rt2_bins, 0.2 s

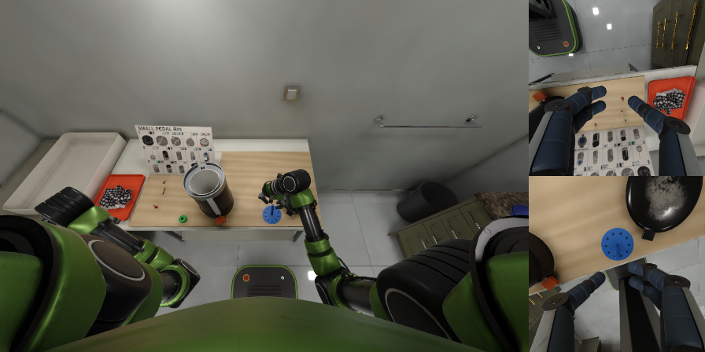R 412 -34 1037, 0 0 -100, -26 -97 0, 32, tips 0 -25 145, 12 24 146, -12 24 146. L 291 561 1142, 5 5 -100, 21 98 6, 30, tips 0 24 145, 12 -23 146, -12 -23 147. Base. Head 0 58. Camera 101 2 1762, 53 0 -85, 0 -100 0

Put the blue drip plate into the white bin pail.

0 133 127 113 128 128 128 190 128 128 128 128 128 128 128 128 128 128 128 128 128 128 128 194 128 128 128 128 128 128 128 128 128 128 128 128 128 128
